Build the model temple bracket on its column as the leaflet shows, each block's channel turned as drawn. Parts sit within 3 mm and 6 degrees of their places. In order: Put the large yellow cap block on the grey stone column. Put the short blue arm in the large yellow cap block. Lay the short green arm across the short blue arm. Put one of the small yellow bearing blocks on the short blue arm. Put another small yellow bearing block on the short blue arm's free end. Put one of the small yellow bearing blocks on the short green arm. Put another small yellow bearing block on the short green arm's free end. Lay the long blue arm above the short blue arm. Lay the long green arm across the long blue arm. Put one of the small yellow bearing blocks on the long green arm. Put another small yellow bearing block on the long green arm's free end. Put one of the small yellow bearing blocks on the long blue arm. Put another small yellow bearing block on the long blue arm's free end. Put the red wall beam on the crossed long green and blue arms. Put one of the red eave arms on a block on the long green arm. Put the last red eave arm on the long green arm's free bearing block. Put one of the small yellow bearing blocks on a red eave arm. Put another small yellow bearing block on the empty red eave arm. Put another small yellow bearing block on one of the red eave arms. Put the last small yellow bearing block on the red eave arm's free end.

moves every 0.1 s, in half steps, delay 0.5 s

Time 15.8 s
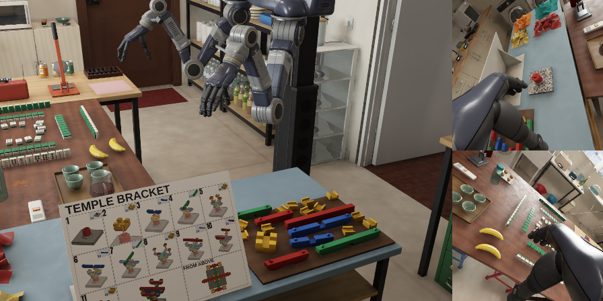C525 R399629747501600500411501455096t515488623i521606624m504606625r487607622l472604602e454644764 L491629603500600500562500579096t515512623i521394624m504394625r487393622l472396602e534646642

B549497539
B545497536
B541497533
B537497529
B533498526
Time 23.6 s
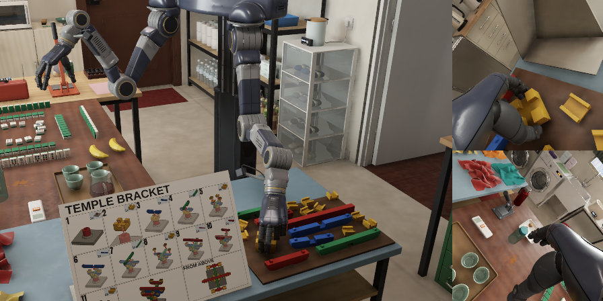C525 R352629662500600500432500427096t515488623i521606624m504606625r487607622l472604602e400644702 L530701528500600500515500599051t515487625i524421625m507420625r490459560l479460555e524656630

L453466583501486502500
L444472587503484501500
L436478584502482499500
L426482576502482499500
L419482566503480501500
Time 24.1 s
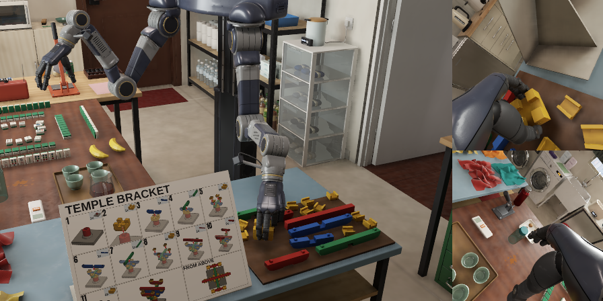C525 R352629662500600500432501427096t515488623i521606624m504606625r487607622l472604602e400644702 L526691536500600499511500599051t515487625i524421625m507420625r490458557l478459552e521659639

L410484553501480502500
L404486540500480500500
L398486523502478499500
L396484506503478501500
L397486490503480501500e480490417
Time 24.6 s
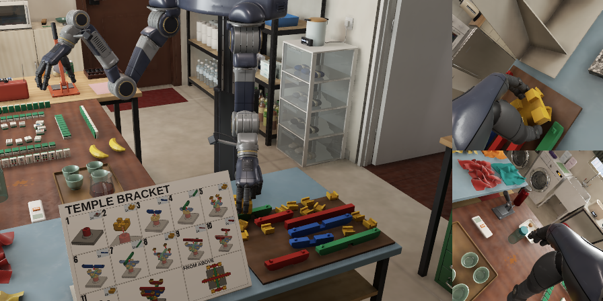C525 R352629662500600500432500427096t515488623i521606624m504606625r487607622l472604602e400644702 L506684559500600500493500600051t515487625i524421625m507420625r490458556l478458551e517662657

L398488478500482500500e469482408
L407490469500484500500
L415492468501486502500
L430496470501488502500
L444500472501490502500
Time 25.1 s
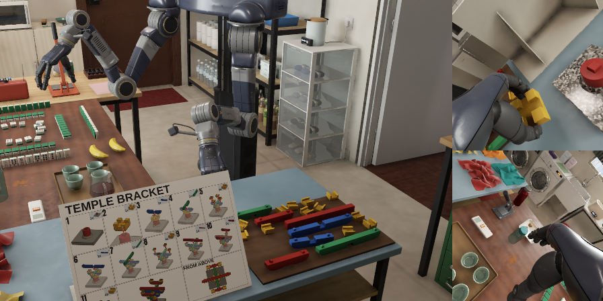C525 R352629662500600500432500427096t515488623i521606624m504606625r487607622l472604602e400644702 L481681564499600501475499597051t515487625i524421625m507420625r490458556l478458551e515661646

L462506481
L480510490498498501500
L494508496
hold
hold
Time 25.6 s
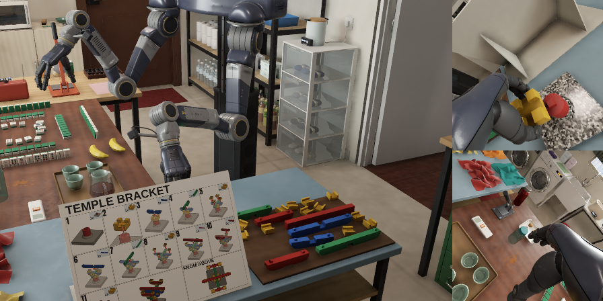C525 R352629662500600500432500427096t515488623i521606624m504606625r487607622l472604602e400644702 L458680555500600501461499592051t515487625i524421625m507420625r490458556l478458551e503654628

hold
L502504499500496500500
L503508496
L503508496503498501500
L502508499
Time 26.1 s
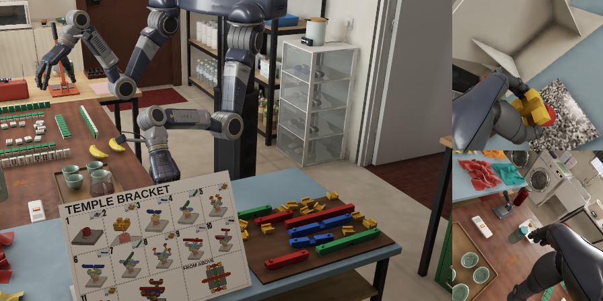C525 R352629662500600500432500427096t515488623i521606624m504606625r487607622l472604602e400644702 L454682553499600501460499591051t515487625i524421625m507420625r490458556l478458551e501653626

L501508502
L502510504t502483498m499508499r499499500
L501508502
L501506502
hold
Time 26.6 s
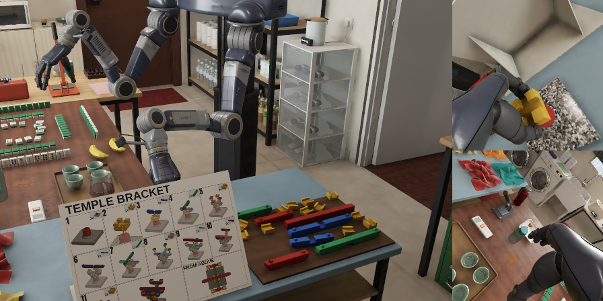C525 R352629662500600500432501427096t515488623i521606624m504606625r487607622l472604602e400644702 L454684552499600502458498591051t515487625i524421625m507421625r490458556l478458551e501652626

hold
Lt502487499i499506500m500506499
Lt501496500i500502500m500502500
Lt500501500i500499500m500499500
Lt500502500i500498500m500498500
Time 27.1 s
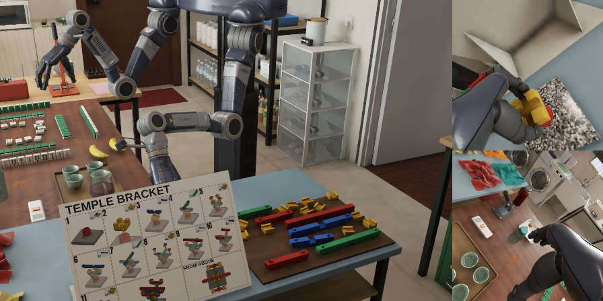C525 R352629662500600500432500427096t515488623i521606624m504606625r487607622l472604602e400644702 L454686552499600502458498591052t516487625i524420626m506420626r490457556l478458551e501653626

Lt500503500i500497500m500497500
Lt500504500i500496500m500496500
Lt500505500i500495500m500495500r500502503l501502502
Lt500503500r501503504l500501503
L503498501r500500505l501502506
Lr500500503l500501503
L503494501r500500502l501502503
L503476501r500500502l501501503
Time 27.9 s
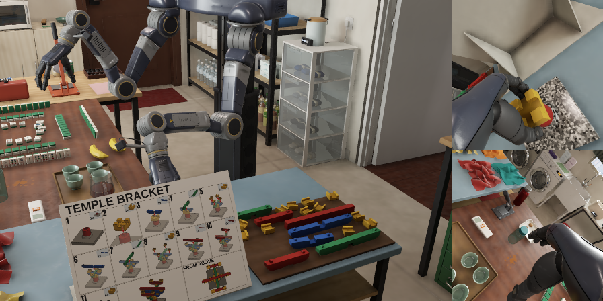C525 R352629662500600500432501427096t515488623i521606624m504606625r487607622l472604602e400644702 L454686552499600502458498591062t515492625i524415626m506415626r490458557l478459551e501653626

L503456501r500500502
L506436504r500500502
L515422504499500498500r500500502
L537416509
L562422512501502497500r500500501
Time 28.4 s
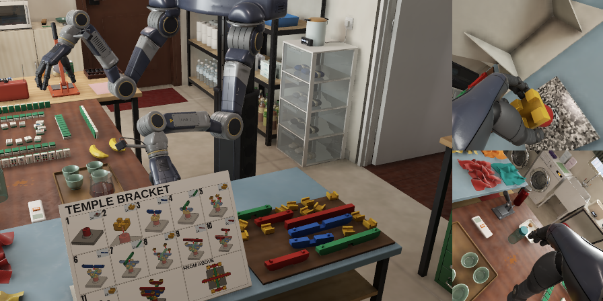C525 R352629662500600500432500427096t515488623i521606624m504606625r487607622l472604602e400644702 L454685552499600502458498591065t515494625i524413626m506413626r490459562l479461557e501653626

L585446514501504497500r500501501l500500501e536508500
L601474516501506497500t500497500i500503500m500504500r500501501
L608500512502506495500t500489500i500511500m500512500
L608518508502504495500m500512500
L606526504502504495500t500490500i500512500m500513500
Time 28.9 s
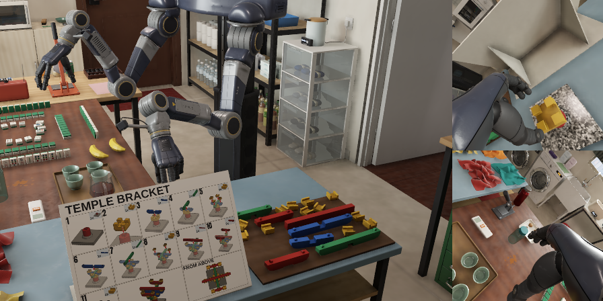C525 R352629662500600500432501427096t515488623i521606624m504606625r487607622l472604602e400644702 L460666553500600501458499591065t515494625i524413626m506413626r490459565l479461559e502651623

L606530502502504495500t500490500i500506500m500506500
L606532498501504497500t499491500i500506500m500506500
L607534495501506497500t500499499i499503499m500503499
L607532491500506496500t500494498i499507499m500506498r500500498l500499498
L605532487500504496500t500497499i500502499m500502499r499500500l500499500
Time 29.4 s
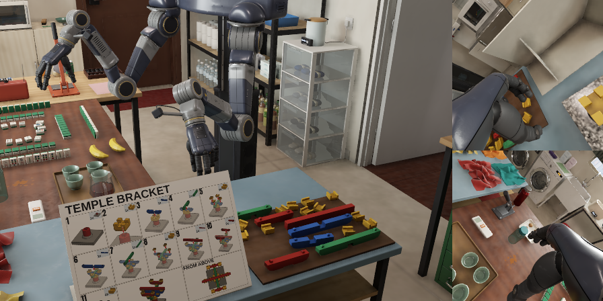C525 R352629662500600500432501427096t515488623i521606624m504606625r487607622l472604602e400644702 L487663556503600503462499593045t515484625i524423626m506425626r490460566l479461560e514658633

L603532483500504496500t500492499i500503500m500503500r500500499l500500499
L603532479500504496500t501489498i500504499m500504499r500500497l500500497
L602532477500504496500t501489498i499505499l501500497
L601532474500504496500t500506502i500497501m500496501r500500502l500500502
L601532469498504496500r500500502l500500502
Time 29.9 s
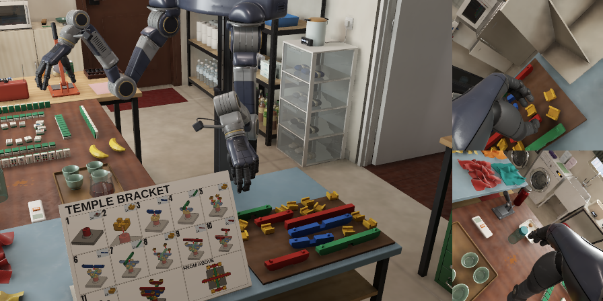C525 R352629662500600500432500427096t515488623i521606624m504606625r487607622l472604602e400644702 L517672555507600504467499594026t515474624i523433625m506434624r490460565l479461559e519661644

L599532465498504496500r500500502
L593530464500504496500r500500501l501500501e531488467
L585528465500504496500
L574526469498504496500
L558524472498504496500
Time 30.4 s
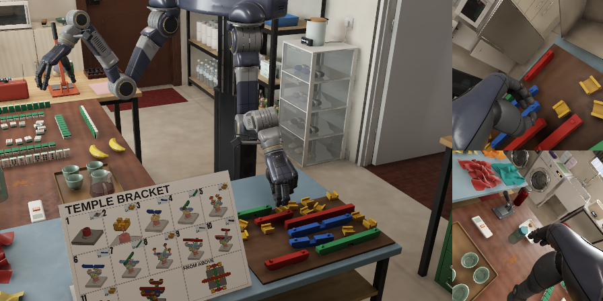C525 R352629662500600500432500427096t515488623i521606624m504606625r487607622l472604602e400644702 L545682548511599505471499596018t516468623i523435625m506435625r490460564l479461558e523660641

L541520480
L527516487
L513508494
L503502501
L499498503
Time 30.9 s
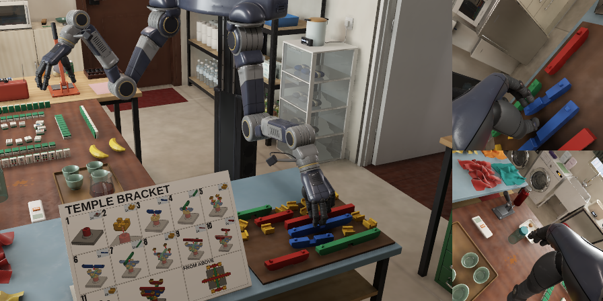C525 R352629662500600500432500427096t515488623i521606624m504606625r487607622l472604602e400644702 L568690539514599504475499597027t515474625i524432626m506432625r490460566l479461560e530656632

hold
hold
hold
L499508503499500498500
L499516503
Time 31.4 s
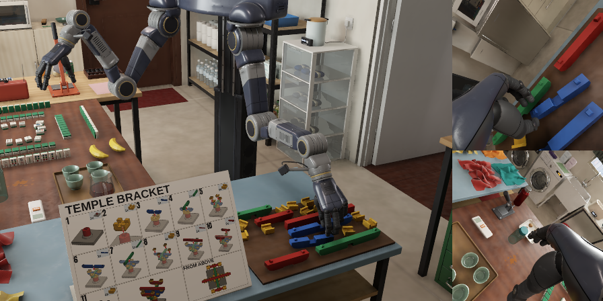C525 R352629662500600500432500427096t515488623i521606624m504606625r487607622l472604602e400644702 L574693536515599504475500597027t515474625i524432626m506432625r490460566l479461560e532655630

L499522503
L500522504
L500520504
L501516502
L501510502
L500510504
